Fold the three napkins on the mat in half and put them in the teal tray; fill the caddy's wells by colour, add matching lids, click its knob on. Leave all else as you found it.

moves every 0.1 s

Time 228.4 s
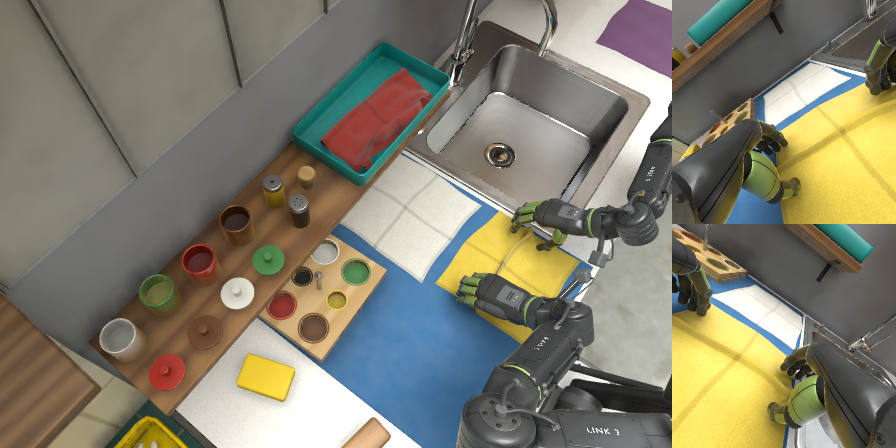C561 R609755382479598503423482561051t516517624i521583626m504583626r488584622l473586609e686706425 L580755347492598519577518439051t516482625i521417626m504416625r488416621l473414609e554683271

R511502490499500498500t500486500 L507503494499500499500t499513500
R510503492499500498500t499487500 L507503494498500498500t499514500
R508503493498499498500 L506503494498500498500t499515500
R507503494498499498500 L506503494499500498500t499516500
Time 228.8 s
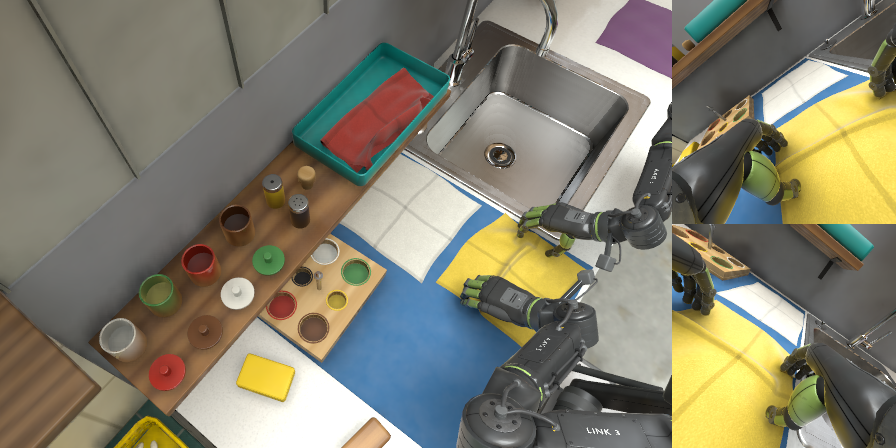C561 R613755379481598501423485561057t516512625i521583626m504584626r488584622l473586609e687707425 L582755345494598517578516439053t516485624i521417626m504416625r488416621l473414609e554683270

R507503494499500497500t499488499 L505503495498500498500t499516500
R506504495498500497500 L504504495497500497500t499516499
R504504496497500496500 L504504496497500496500t499516499
R504504497498500496500t499489499 L504505497497500497500
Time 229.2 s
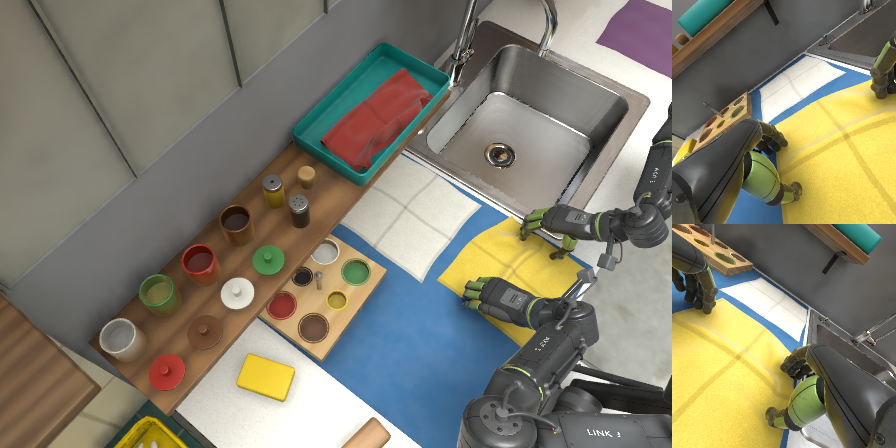C561 R614755377486599498422490562058t515510624i521583626m504584626r488584622l473586609e686707425 L583755344498599514578510439058t515489624i521417626m504416625r488416621l473414609e554682270

R503503497498500497500 L503504497498500497500t499514499
R503503498 Le500497501
hold
Rt499493500 L503503497499501500500
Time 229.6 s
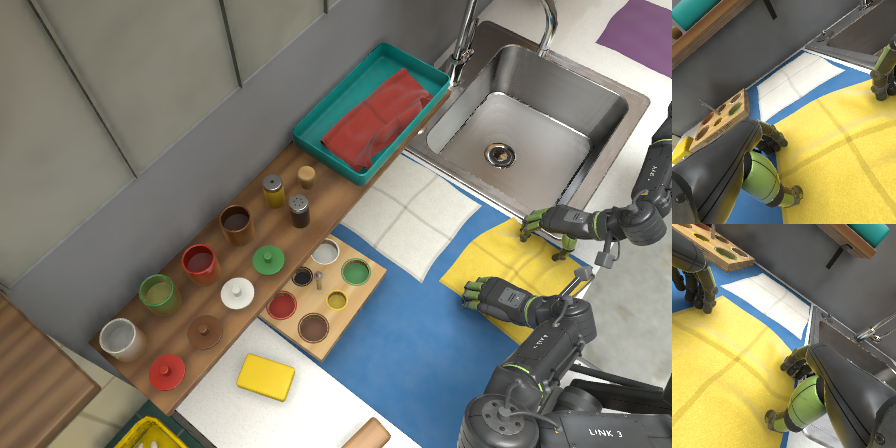C561 R615756377488599496422493562061t515507624i521583626m504584626r488584622l473586609e686706425 L583756344501599513579507439061t515492624i521417626m504416625r488416621l473414609e554680270

Rt499494500 Lt499510499
Rm499500499 Lt499508499
Rt498495500
Rt498496500 Lt499506500
Lt499504500
Rt498497500 Lt499503500
Lt499503499
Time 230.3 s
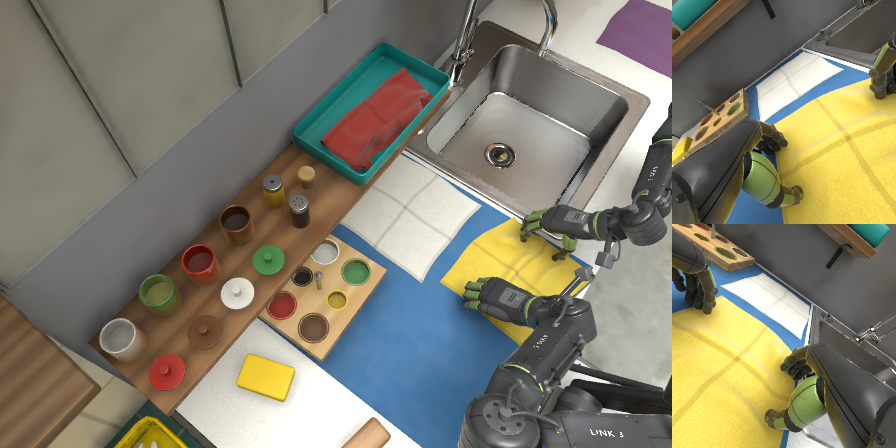C561 R615756377488599496422493562061t515508624i521583626m503584625r488584622l473586609e686706425 L583756344501599512578507438061t515493624i521417626m504416625r488416621l473414609e554680270

R503502498502499501500t498498500e499499500 L502502497502500502500t499503500
R503501498504499503500 L502501497503500505500t499502500
R503501498505500505500t498498500 L502501497504500506500t499501500
R503501498505500506500 L503501497504500506500i500499500r500502500l500502500
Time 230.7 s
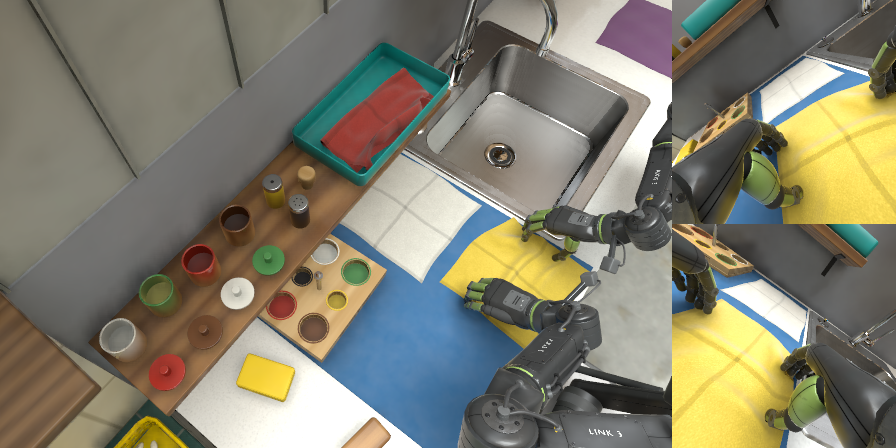C561 R615755377483598501422486561060t515508624i521583626m503584625r488584622l473586609e686707424 L584755343495598517578514439061t516492624i521416626m504416625r488416621l473414609e554682270

R502501499504500505500t498499500 L502502498503500505500t499494501i500502500m500502500r500506500l500506500
L500502499503500503500t499498501i500501500m500501500r500501500l499500500
R500503501502500502500t498500500m501500501 L498503500502500502500t500493501i500502500m500501500r500503500l500502500
R498503502502500502500t499502500i500499500m501498501r500499500l500499500 L497503502502500503500t500499500i500499500r500499500l500499500
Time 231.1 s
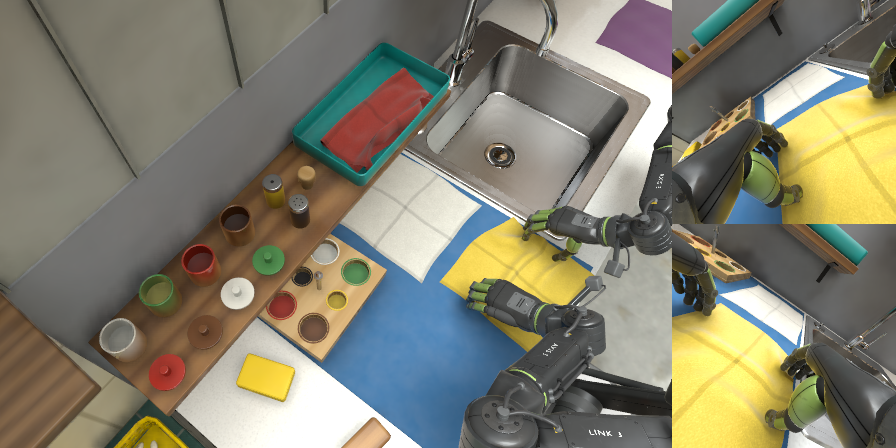C561 R615754377479598503423481561061t515508624i521583626m504584625r488584622l473586609e686708424 L584755343492598520577518439059t515491624i521418626m504418625r488419621l472417609e554683270

R498503503t500508500i500497500m500498500r500495500l500494500 L496503502t500493500i500502500m500501500r500503500l500504500
R497503504502500501500t501519499i500492499m500496499l500495500 L494504503501499502500t500499500i500500499m499500500r500499500l500499500
R495503505502500502500t500501500i500499500m500499500r499500500l500501500 L493504504501499503500t500489500i500505500m500502500r500503500l500503500
R494502505502500502500t500509500i500496500m500496500r500495500l500495500 L493504505502500503500t500498500i500501500m500501500r500499500l500499500
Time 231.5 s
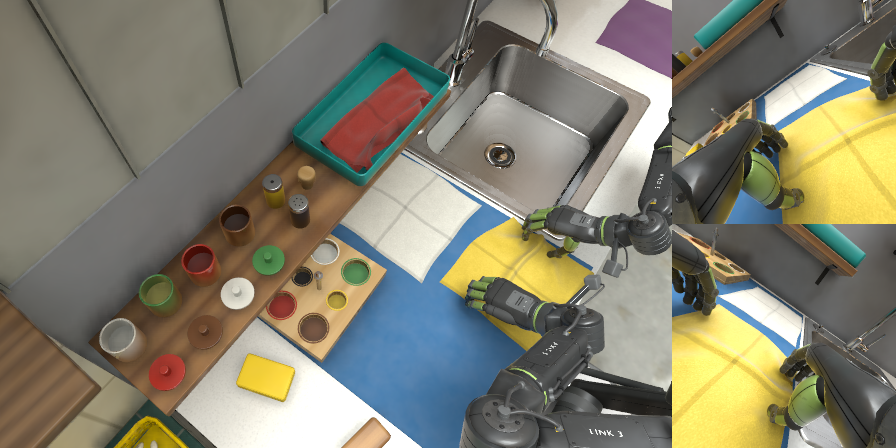C561 R614754378477597505423479560052t515513624i521579625m504581625r487580622l472583610e687708424 L583754345490597521577521439062t515496624i521420625m504419625r488421622l473419609e554684271

R495502505t500497500i500503500m500501500r500502500l500502500 L492504505t501485500i500505500m500503500r500503500l500503500
R495502505501501501500t499500500m500501500 L492504504t501496500i500501500m500501500r500499500l500498500
R494503505501501502500 L492504504502499503500t501485500i500505499m500502499r500504500l500504500
R495503505t500502500i500500501r500499500l500499500 L492504505t500495501i500501500m500501500r500499500l500500499
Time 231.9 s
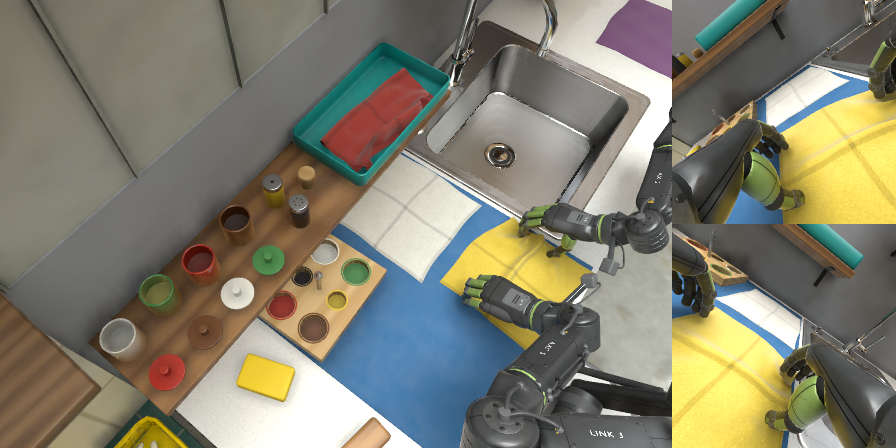C561 R612754379476597505424477560060t514506624i521581625m504581625r488581622l472583610e687708424 L581754346489597522576522439060t515498624i521424625m504421625r488423622l473421609e554684271

Rt501510500i500496500m500498500r500494500l500494500 Lt500484500i500505499m500503499r500505500l500505500
R497504504502500501500t500504500i500499500m500500501r500499500l500499500 L495505503t501471498i500511498m500506499l500504500
Rt501517499i500494499m500497499r500496500l500496500 Lt503458494i499516496m500509498
R497504503t501530497i500489499m500493499 Lt500499500i500491501m500496501r500493500l500493500
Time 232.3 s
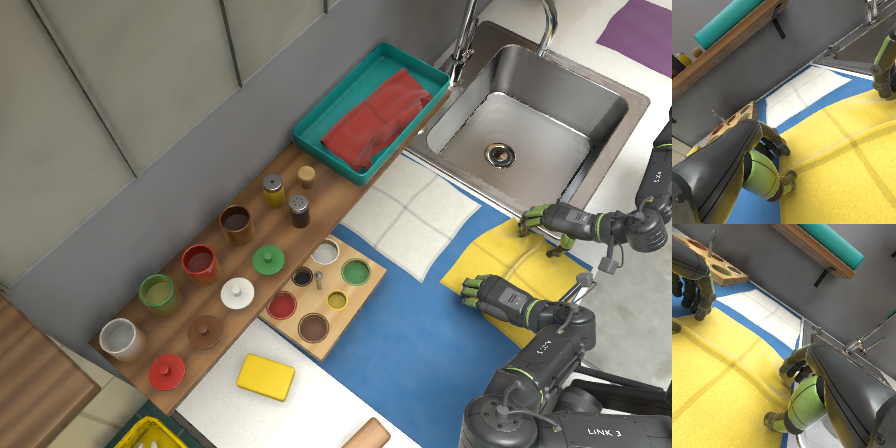C561 R612754380476597506423477560052t516510624i521576625m504579625r488577622l472579610e687707424 L580755347488597522576523440020t517467621i520437622m504428623r488426622l473425609e554684271

Rt502537495i500486498m500492498 Ll500493500
Rt499495501i500507501m500503501r500505500l500505500 Lr500494500l500494500
Ri500512501 Lt499513501
Rm500506501 L503500497t499513501
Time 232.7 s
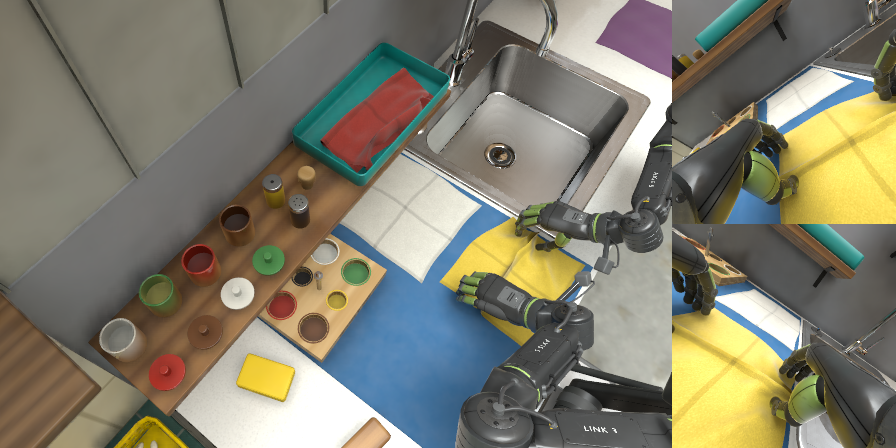C561 R611755381475597507424476560038t516524623i521577626m504578625r488580622l472582610e687708424 L579755347487597523576524440044t515479623i521420625m504420625r488419622l473417609e554684271

Rt499487501 Lt499514501
R503500497t499488501 Lt499514501
Rt499487500 Lt499514501
Rt499487500 Lt500514500
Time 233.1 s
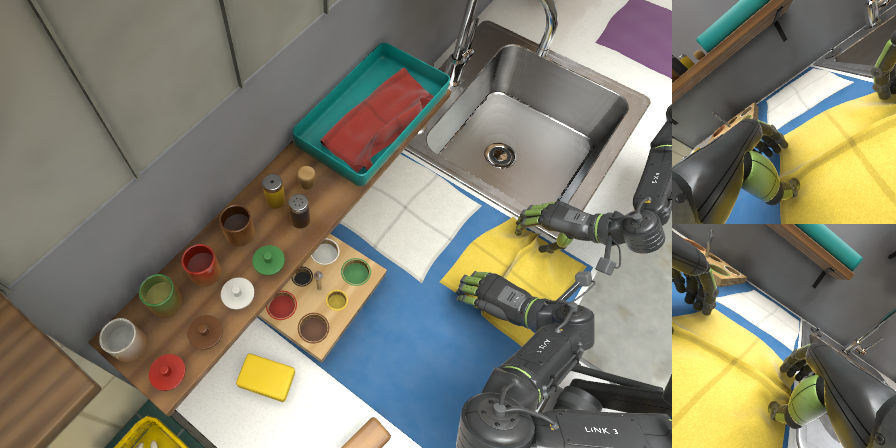C561 R611754380474596507424475560048t515517624i521580625m504580625r488581622l472583610e687708424 L579755348487596523576525440048t515483624i521420625m504420625r488419622l473417609e554684271

Rt499487500 Lt500514500
Rt500488500 Lt500515500
Rt500488500
Rt500488500 Lt499515500
Rt499488500 Lt499515500
Rt499493501i500498500m500498500r500498500 Lt499510500i500502500m500502500r500502500l500501500
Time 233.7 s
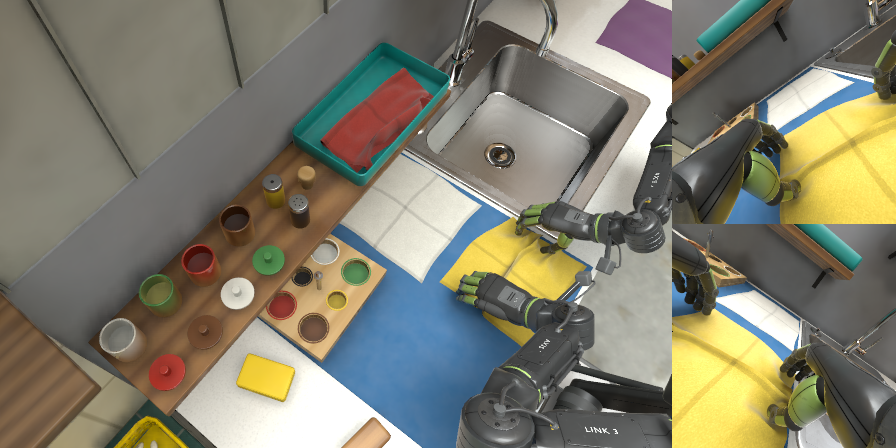C561 R611754380474596507424475560051t515514624i521580625m504580625r488581622l472583610e687708424 L579754347487596523576525440050t515485624i521420625m504420625r488419622l473417609e554684271

R503501497t500502501m500499500r500494500l500494499 L503502497t500499500m500501500r500506500l500506500
R504501497t500500501i500499500m500499500r500498500l500497500 L503500497t500501500i500501500m500501500r500502500l500503500
R504500497501500501500t500505500i500497500m500498500r500495500l500494500 L503498497t500495500i500503500m500502500r500505500l500506500
R503499497t499500500i500499500m500499500r500498500l500499500 L503496498t500501500i500501500m500501500r500501500l500500499
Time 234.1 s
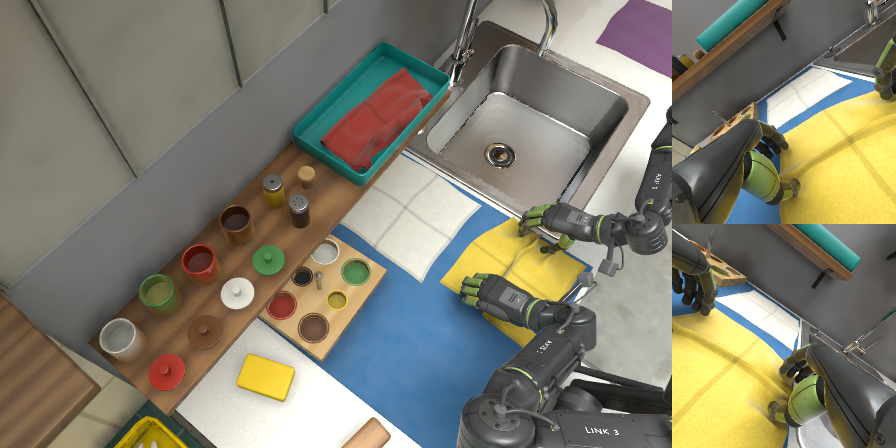C561 R612754380474596508424475560045t516518625i521578625m504579625r488577622l472578610e687708424 L580754347488597522576524440046t515483624i521422625m504422625r488423622l473422609e554684271

R503499497501500501500t500505499i500497500m500498500r500496500l500497500 L502497498t500495500i500503500m500501500r500504500l500503500
R503499498t499500500i500499500r500498500l500500499 L503498498t499500500i500501500m500501500r500501500l500501500
R503499498501500501500t500502500i500495500m500495500l500498500e499498500 L504499497t500495500i500503500m500502500r500503500l500504500
R503499497501500501500t500501500i500498500m500499500r500498500l500497500 L505499496501500501500t500500501i500501500m500501500r500501500l500501500
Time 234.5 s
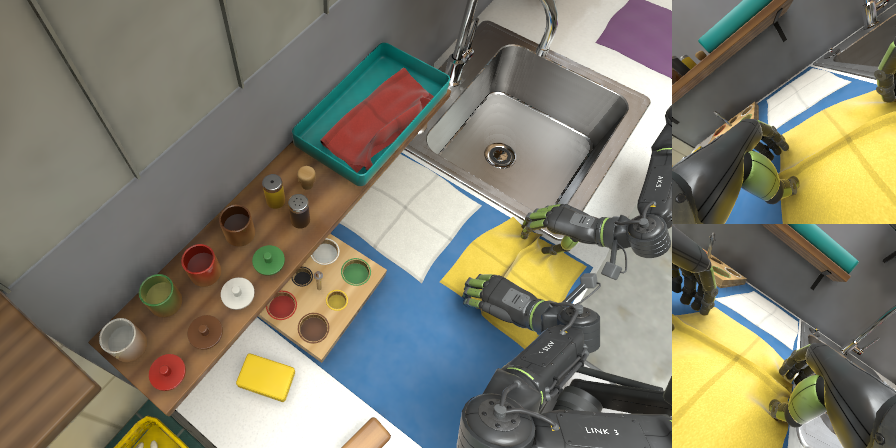C561 R613754379473596509424473560040t515521624i521575625m504576625r488573622l472576609e687709424 L581754346487597523576524440041t515480624i521425625m504423625r488426622l473425609e555684271

R503499497501500502500t501511498i500494499m500497499r500497500 L505500496t500497500i500504500m500505500r500502500l500502500
R503499497t500504500i500495500m500495500r500496500l500496500 L505500496t500497500i500505500r500503500l500502500e500499503
R503499498 L505499496m500505500
R503499498501500501500t499500501i500497500m500496500r500497500l500496500 L505499496500500501500t500496499i500501500m500501500r500503500l500503500
